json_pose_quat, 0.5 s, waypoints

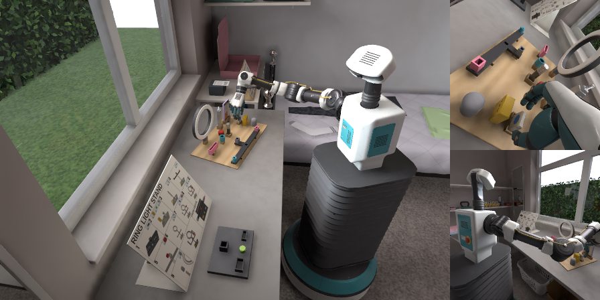R 424 -596 65, 0 0 -100, 62 79 0, 46, tips 15 16 124, 23 78 125, 7 77 126, -10 40 66, -21 39 60. Base. Camera 765 867 1002, -13 -77 -63, -98 20 -4
{"arm": {"position": [0.424, -0.596, 0.065], "rotation": [0.001, -0.326, -0.945, -0.001], "gripper": 0.046, "thumb": [0.015, 0.016, 0.124], "index": [0.023, 0.078, 0.125], "middle": [0.007, 0.077, 0.126], "ring": [-0.010, 0.040, 0.066], "little": [-0.021, 0.039, 0.060]}, "base": [0.000, 0.000, 0.000]}

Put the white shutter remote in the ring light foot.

{"arm": {"position": [0.424, -0.596, 0.057], "rotation": [0.000, -0.326, -0.945, 0.000], "ring": [-0.010, 0.040, 0.065], "little": [-0.022, 0.039, 0.060]}}
